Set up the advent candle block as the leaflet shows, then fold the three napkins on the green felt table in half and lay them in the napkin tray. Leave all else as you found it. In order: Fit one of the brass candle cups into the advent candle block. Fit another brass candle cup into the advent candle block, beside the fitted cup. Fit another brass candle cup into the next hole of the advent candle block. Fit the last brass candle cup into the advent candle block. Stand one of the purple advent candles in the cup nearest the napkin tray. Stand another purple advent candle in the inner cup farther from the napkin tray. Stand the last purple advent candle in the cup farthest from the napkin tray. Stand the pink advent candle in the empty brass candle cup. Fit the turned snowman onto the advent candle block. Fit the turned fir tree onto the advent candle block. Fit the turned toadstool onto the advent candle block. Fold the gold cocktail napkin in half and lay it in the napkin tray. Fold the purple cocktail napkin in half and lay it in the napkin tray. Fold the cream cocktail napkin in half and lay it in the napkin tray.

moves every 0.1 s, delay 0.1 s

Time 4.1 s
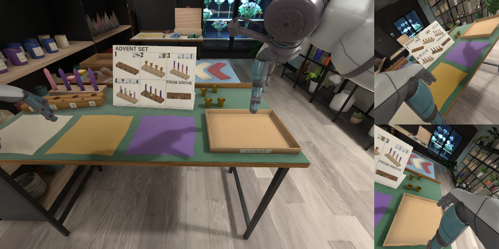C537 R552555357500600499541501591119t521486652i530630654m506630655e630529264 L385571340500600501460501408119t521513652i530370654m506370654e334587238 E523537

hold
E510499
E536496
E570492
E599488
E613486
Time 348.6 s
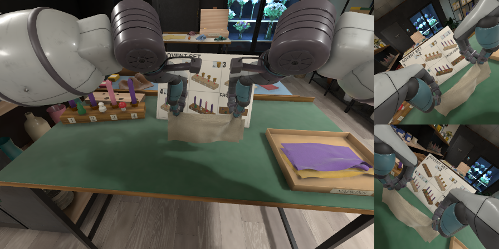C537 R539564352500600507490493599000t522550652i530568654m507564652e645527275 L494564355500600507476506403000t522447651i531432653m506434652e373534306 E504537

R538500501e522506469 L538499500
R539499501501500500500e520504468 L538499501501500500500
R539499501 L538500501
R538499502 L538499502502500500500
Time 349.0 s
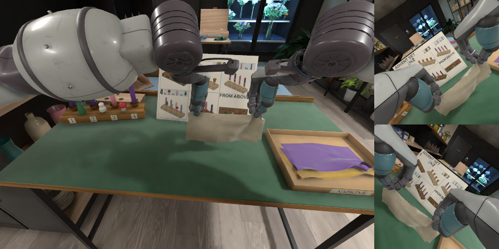C537 R555565352501600508490492599000t522550652i530568654m507564652e653529262 L509564355500600508476508403000t522447651i531432653m506434652e387533315 E504537

R538500503501501500500 L538500502
R538500504 L538500503
R539500503502500500500 L539500503502500500500e537498515
R539500504e512502470 L539499504e536494513
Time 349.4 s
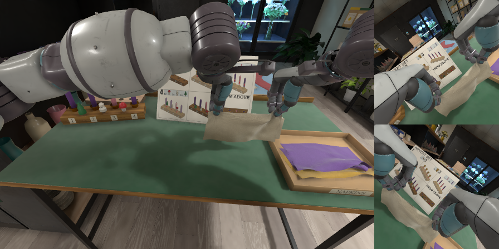C537 R570565353501600509491491599000t522550652i530568654m507564652e660532250 L525564356500600509476509403000t522447651i531432653m506434652e402533322 E504537

R540499504502500500500e511500471 L539499504502500499500e537495511
R539497506e508499472 L539498505502500499500e537497510
R539500505502500500500 L539501506502501500500e538500509
R539500507502500500500 L539500507503501500500e536496507
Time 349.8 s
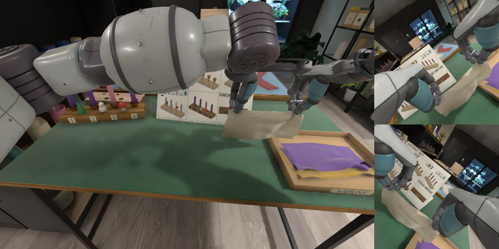C537 R584564354501599511490489599000t522550652i530568654m507564652e664532238 L539563357500599511476511404000t522447651i531432653m506434652e417530327 E504537

R539500508502500500500 L539500508
R538499509503500500500 L538499508503500499500
R538500509 L537500509
R537500510502501499500 L536500510503500499500e535496502
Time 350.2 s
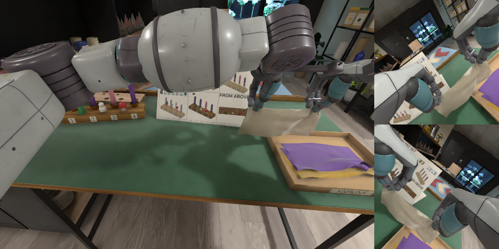C537 R600564357500599514490486599000t522550652i530568654m507564652e666533230 L555563361500599514475513404000t522447651i531432653m506434652e433530329 E504537

R536500511503501499500 L536500512503500499500
R535500512 L536500513503500499500
R536501514503500500500 L536501514503500499500
R538501516503500500500 L537501515503500500500e536497498
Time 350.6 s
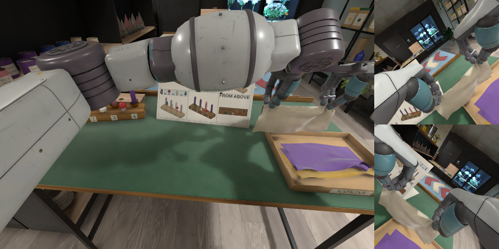C537 R617564362501598517490483598000t522550652i530568654m507564652e667535226 L572563366501599517475517405000t522447651i531432653m506434652e447529330 E504537

R539502516503500500500 L538502516504500500500e537497497
R538502517504500499500 L538502518504500499500e536498496
R535503519 L535504519504500499500e533493495
R529504523503500499500e499498509 L529504523e528483493
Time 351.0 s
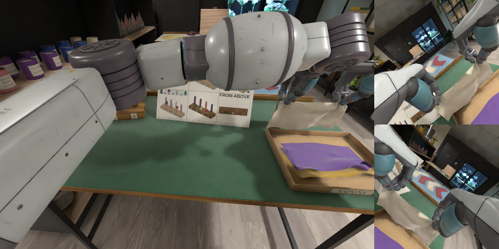C537 R632564369502598521490479597000t522550652i530568654m507564652e668535224 L587564372501598521475520405000t522447651i531432653m506434652e462528328 E504537

R523505525503500500500 L523505525503500499500e524488494
R518508524503500500500 L516507525503500499500
R512514521502500500500 L512513521503500499500
R509515518502501499500 L508515518
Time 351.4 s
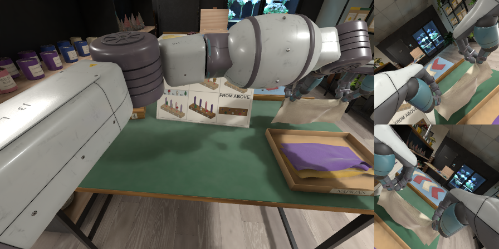C537 R641567378501597524490476597000t522550652i530568654m507564652e667535229 L596566381501597524475523406000t522447651i531432653m506434652e473524326 E504537

R507511513 L506513514
R503506507 L503506508
hold
hold
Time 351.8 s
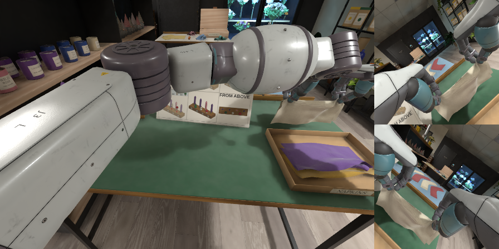C537 R644571383502597525490475596000t522550652i530568654m507564652e666536233 L599570387501597525476525406000t522447651i531432653m506434652e477528325 E504537

R500500499
hold
hold
hold
